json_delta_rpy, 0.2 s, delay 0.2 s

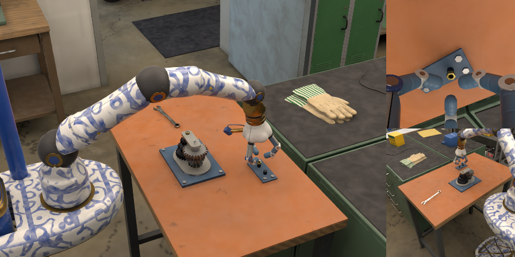R 662 -81 44, 14 -2 -99, 85 51 11, 25, tips 0 -21 133, 18 10 133, -18 11 132. Base. Camera -28 -1233 1078, 31 76 -57, 92 -39 -2

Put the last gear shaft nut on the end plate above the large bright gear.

{"arm": {"position": {"x": -0.4, "y": 0.0, "z": -11.1}, "rotation": {"roll": -0.3, "pitch": 0.9, "yaw": -0.2}}}
